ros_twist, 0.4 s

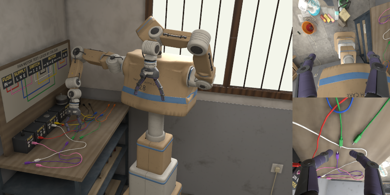R 198 -501 65, 28 9 -96, -31 95 0, 40, tips 0 -29 146, 0 28 147. L 275 69 452, 0 0 -100, 0 -100 0, 126, tips 0 75 146, 0 -74 147. Base. Camera 1459 610 981, -84 -39 -38, -44 90 3

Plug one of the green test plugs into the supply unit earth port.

right_twist: {linear: {x: 0.000, y: 0.000, z: -0.022}, angular: {x: 0.00, y: 0.01, z: 0.00}}
right_gripper: {position: 0.030}
right_thumb: {thumb_x: 0.000, thumb_y: 0.011, thumb_z: 0.001}
right_index: {index_x: 0.000, index_y: -0.016, index_z: -0.001}
left_twist: {linear: {x: -0.001, y: 0.000, z: 0.000}, angular: {x: 0.00, y: 0.00, z: 0.00}}
left_gripper: {position: 0.126}
left_thumb: {thumb_x: 0.000, thumb_y: 0.000, thumb_z: 0.000}
left_index: {index_x: 0.000, index_y: 0.000, index_z: 0.000}
cmd_vel: {linear: {x: 0.000, y: 0.000}, angular: {z: 0.000}}
